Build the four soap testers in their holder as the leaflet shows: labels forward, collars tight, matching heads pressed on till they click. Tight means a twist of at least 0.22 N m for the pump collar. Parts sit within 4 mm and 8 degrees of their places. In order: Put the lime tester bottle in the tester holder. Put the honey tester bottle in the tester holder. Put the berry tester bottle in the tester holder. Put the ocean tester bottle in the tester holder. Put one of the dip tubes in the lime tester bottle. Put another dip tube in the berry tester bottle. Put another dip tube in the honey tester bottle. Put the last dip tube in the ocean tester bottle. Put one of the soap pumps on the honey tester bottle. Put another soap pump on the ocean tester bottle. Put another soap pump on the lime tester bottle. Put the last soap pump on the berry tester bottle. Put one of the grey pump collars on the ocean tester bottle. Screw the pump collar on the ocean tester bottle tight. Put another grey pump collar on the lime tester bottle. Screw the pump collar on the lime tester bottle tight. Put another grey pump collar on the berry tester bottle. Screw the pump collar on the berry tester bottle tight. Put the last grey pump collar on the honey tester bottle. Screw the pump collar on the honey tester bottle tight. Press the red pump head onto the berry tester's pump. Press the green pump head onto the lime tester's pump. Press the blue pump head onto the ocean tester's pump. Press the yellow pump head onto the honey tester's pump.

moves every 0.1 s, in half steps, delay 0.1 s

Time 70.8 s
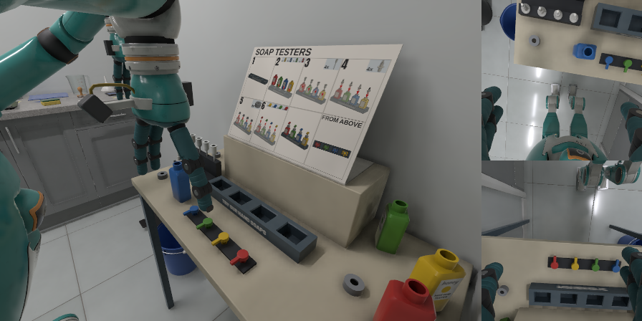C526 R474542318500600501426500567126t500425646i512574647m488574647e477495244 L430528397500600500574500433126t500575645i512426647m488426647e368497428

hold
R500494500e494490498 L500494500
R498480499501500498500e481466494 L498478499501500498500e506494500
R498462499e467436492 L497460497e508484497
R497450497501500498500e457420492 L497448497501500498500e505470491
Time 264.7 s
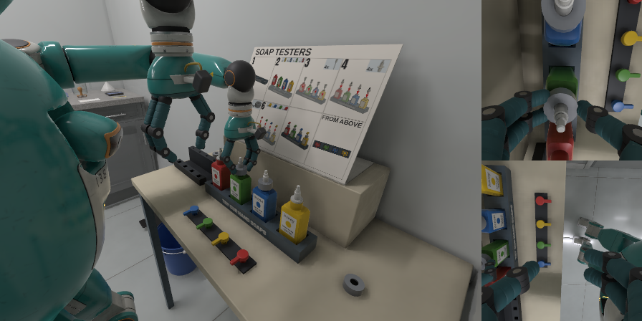C526 R474538339500600500431500428049t500467645i512532647m488532646e500469270 L499573384500600500420500440027t500523645i512480646m488480646e441507430

L498500499500538500500
L500500500499538502500
L500500500499532502500
L498500499498522499500
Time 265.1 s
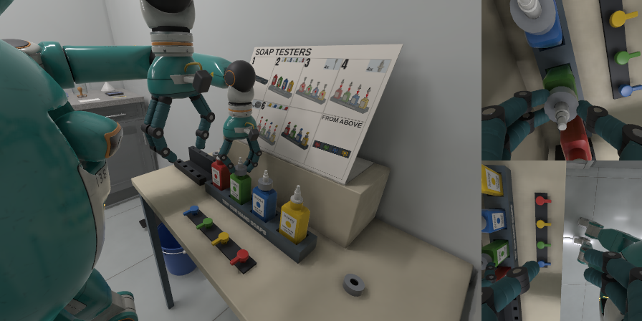C526 R474538339500600500431500428049t500467645i512532647m488532646e500469270 L499573385500600500408500461026t500523645i512479646m488482646e441507431

L498500499500516500500
L498500499500514500500
L500500497500514500500
L498500499500514500500
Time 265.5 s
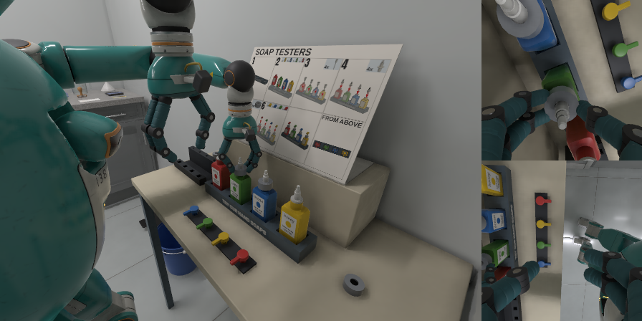C526 R474538339500600500431500428049t500467645i512532647m488532646e500469270 L499573385500600500404500473025t500523645i512479646m488482646e441508431

L500500500500498500500i500521492m500516493
hold
hold
hold
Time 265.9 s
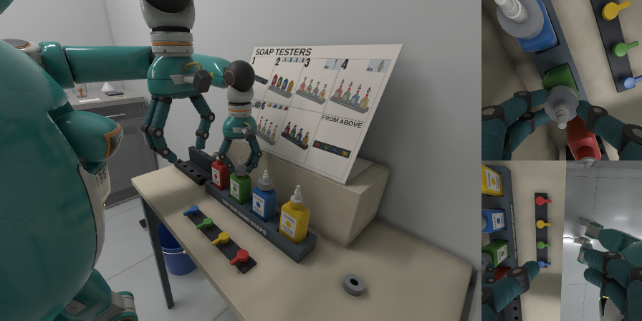C526 R474538339500600500431500428049t500467645i512532647m488532646e500469270 L499573385500600500404500473025t500523644i512479646m488483646e441508431

hold
L500500500500502500500t500481492i500517494m500513495
L500500500500504500500t500492498i500507499m500505499
Lt500501500i500499500m500499500
Lt500502500i500498500m500498500
L498500499500502500500t500503500i500497500m500497500
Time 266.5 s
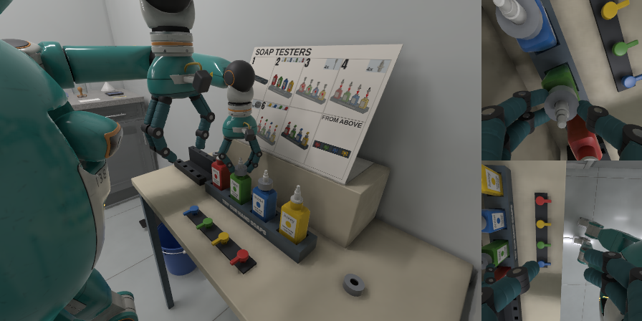C526 R474538339500600500431500428049t500467645i512532647m488532646e500469270 L499573385500600500403500475028t500524645i512477647m488481646e441508431

L498496499t500504500i500497500m500496500
L500476500t500510500i500491500m500486500
L499454504499492502500t500507501m500488500
L489434519499466502500m500491500
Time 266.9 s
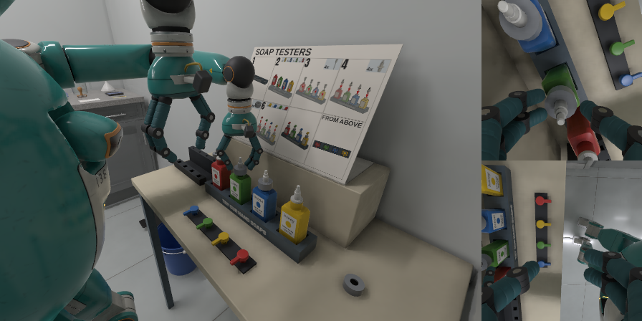C526 R474538339500600500431500428049t500467645i512532647m488532646e500469270 L499569384500600500403500475041t500531645i512472647m488474646e441506431

L476428540500442500500
L458448570500434500500
L441476592499438502500
L435496602499444502500
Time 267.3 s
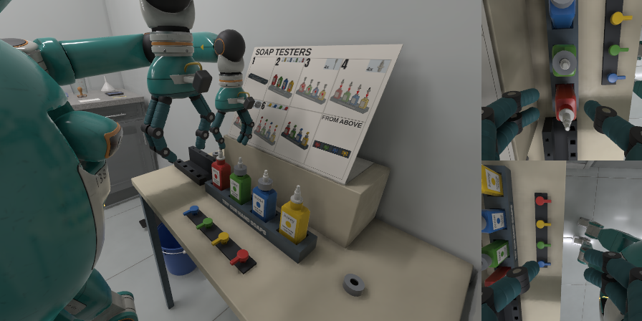C526 R474538339500600500431500428049t500467645i512532647m488532646e500469270 L492557396500600500422500437049t500533646i512467647m488468646e434499439

L436508604502446501500
L436512604502446501500
L435512602499446502500
L436512604499446502500e409492543
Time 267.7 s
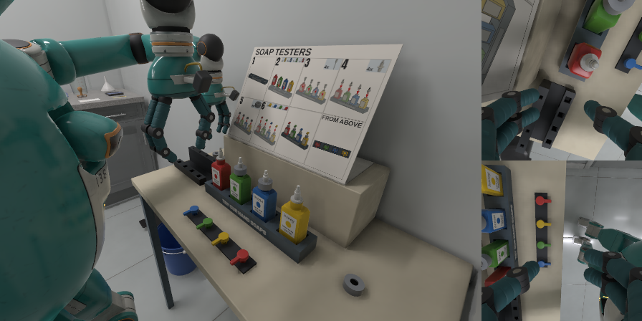C526 R474538339500600500431500428049t500467645i512532647m488532646e500469270 L478558419501600500455500411049t500533646i512467647m488468646e415498455

L442514606502448501500
L454514611502446501500
L468514616499442502500
L491512617500438500500
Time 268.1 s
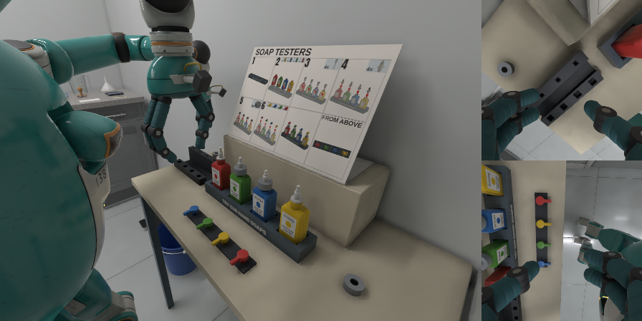C526 R474538339500600500431500428049t500467645i512532647m488532646e500469270 L466561443500600500495500400049t500533646i512467647m488468646e396497463

L511516615502434501500
L526534602502426501500
L533556584500422500500
L528578559500430500500
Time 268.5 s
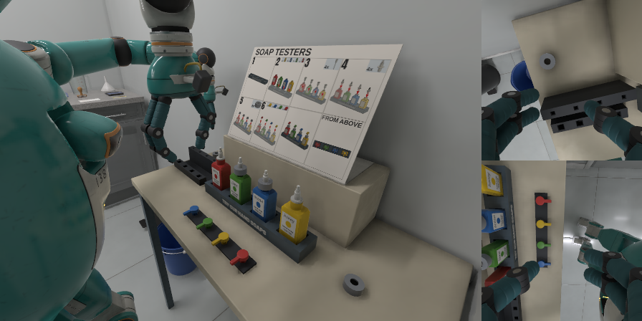C526 R474538339500600500431500428049t500467645i512532647m488532646e500469270 L469567467500600499547499412049t500533646i512467647m488468646e394501464

L518594537503440500500e529540494
L511602520503450500500e524542494
L506598511501458498500e519546493
L503580505501470498500
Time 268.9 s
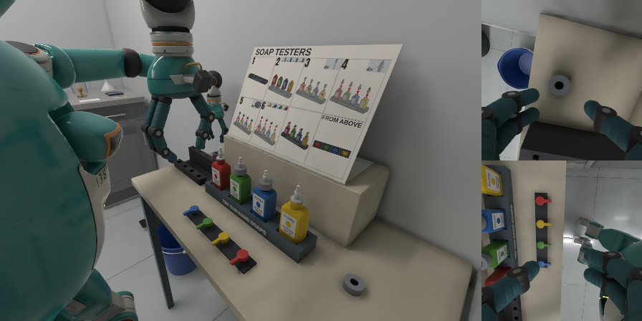C526 R474538339500600500431500428049t500467645i512532647m488532646e500469270 L472584474499600499578500437049t500533646i512467647m488468646e401510462

L502556501501480498500
L498532499500490500500
L501510498
hold
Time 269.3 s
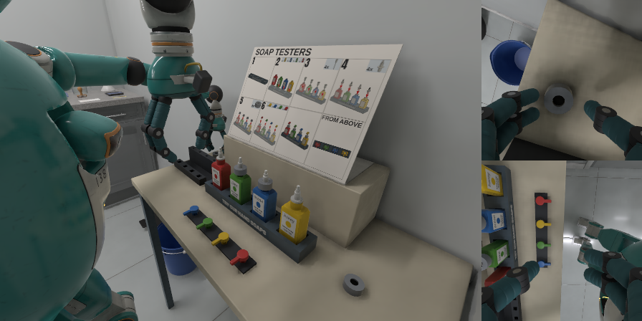C526 R474538339500600500431500428049t500467645i512532647m488532646e500469270 L473598475500600500587500451049t500533646i512467647m488468646e403517461

hold
L497504500
L494508500
L496512502500498500500
L499514502
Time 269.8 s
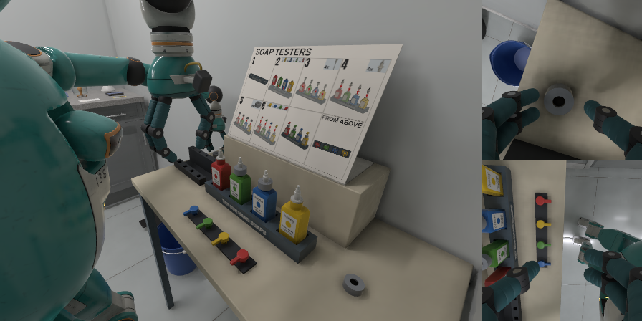C526 R474538339500600500431500428049t500467645i512532647m488532646e500469270 L472598475500600500587500451049t500533646i512467647m488468646e403517461

L500518500
L501518498
L501512498
hold
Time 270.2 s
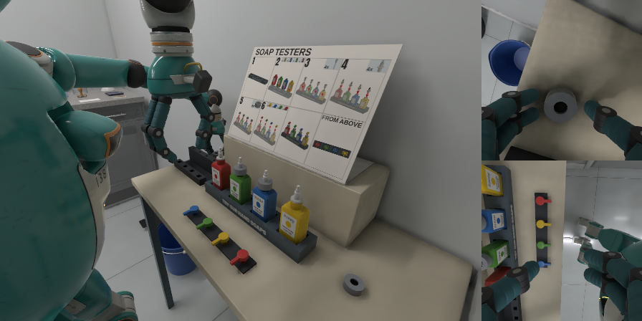C526 R474538339500600500431500428049t500467645i512532647m488532646e500469270 L472602475500600500588500452049t500533646i512467647m488468646e403519461

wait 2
Lt500495500i500505500m500505500
hold
Lt500495500i500505500
Lt500494500i500505500m500505500
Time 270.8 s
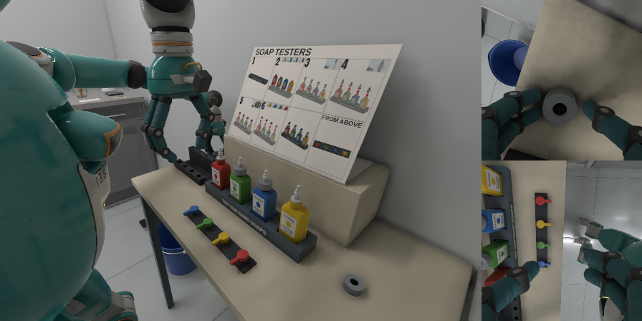C526 R474538339500600500431500428049t500467645i512532647m488532646e500468270 L472603475500600500587500452043t500530646i512470647m488471646e403519461

Lt500494500i500505500m500505500
Lt500494500i500505500
Lt500494500i500505500m500504500
Lt500499500i500505500m500505500
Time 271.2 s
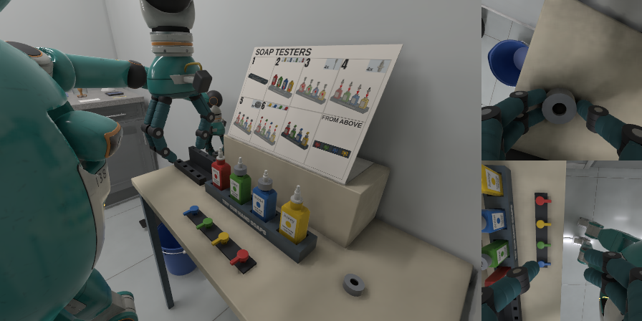C526 R474538339500600500431500428049t500467645i512532647m488532646e500469270 L472603475500600500587500452032t500524646i512475647m488475646e403519461

L500494500500492500500t500494498i500504499m500503499
L498482499500476500500t500485494i500511496m500510497
L499468492500450500500t500475489i500517493m500516494
L497460482500424500500t500474488i500520492m500519493
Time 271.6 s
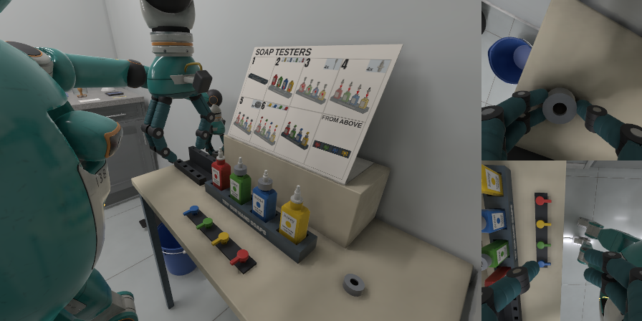C526 R474538339500600500431500428049t500467645i512532647m488532646e500469270 L472601475500600500591500459029t500523646i512477647m488477646e403518461

L496454468500408500500
L495452451499400502500i500521493
L494450439499400502500t500476490
L494452428499402502500
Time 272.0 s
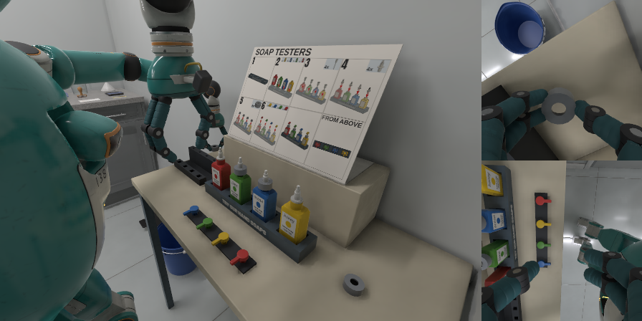C526 R474538339500600500431500428049t500467645i512532647m488532646e500468270 L471591468500600500597500523026t500521645i512477646m488478646e400512463

L493454423499402502500e496464502
L495458427499400502500
L497460431499398502500
L502460433499398502500
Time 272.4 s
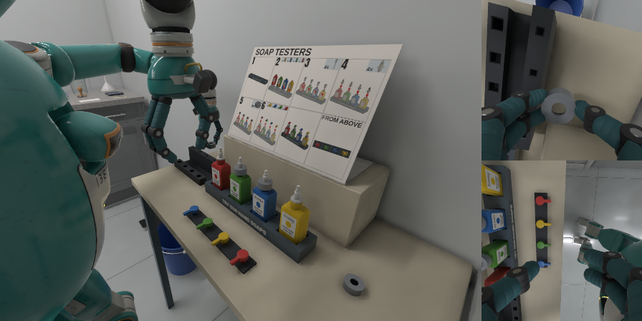C526 R474538339500600500431500428049t500467645i512532647m488532646e501469270 L470581452500600501556500583026t500521645i512477647m488478646e398505463

L507462431497404500500
L513454418498430499500
L520446406500462500500
L530442399499484502500e559470469
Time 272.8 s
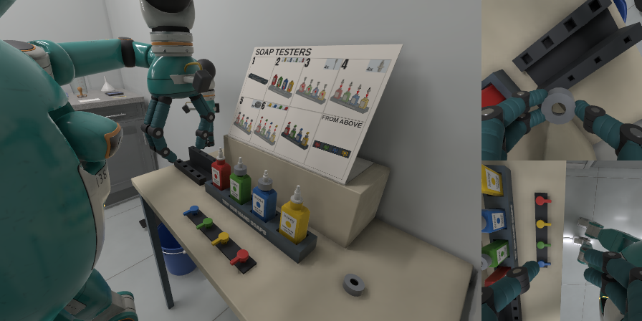C526 R474538339500600500431500428049t500467645i512532647m488532646e500469270 L470573438500600500496500600026t500521645i512477647m488478646e402500461

L537442397
L543446399
L542460406
L532484430
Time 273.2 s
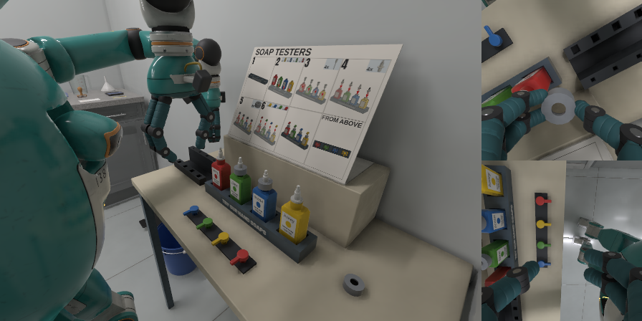C526 R474538339500600500431500428049t500467645i512532647m488532646e500468270 L479559413500600500485500599026t500521645i512477647m488478646e416494453

L518508458
L507512482
hold
hold
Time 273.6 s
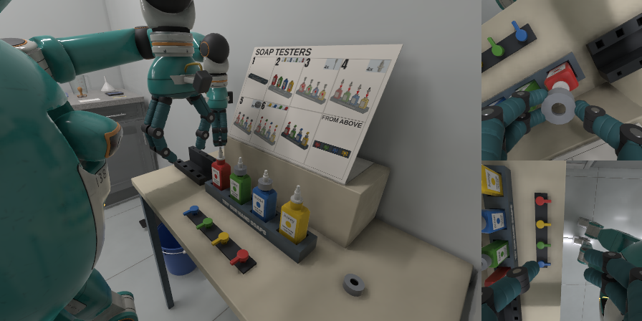C526 R474538339500600500431500428049t500467645i512532647m488532646e500469270 L483558402500600500485500599026t500521645i512477647m488478646e424494447

L500500500
L500502500
L502506501499500502500
L502510504497500503500
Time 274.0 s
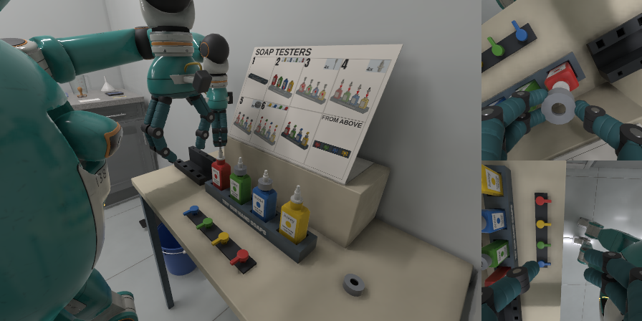C526 R474538339500600500431500428049t500467645i512532647m488532646e500468270 L483559402500600500485500599026t500521645i512477647m488478646e424495447

L500514503
L500518503
L500526500
L500532500
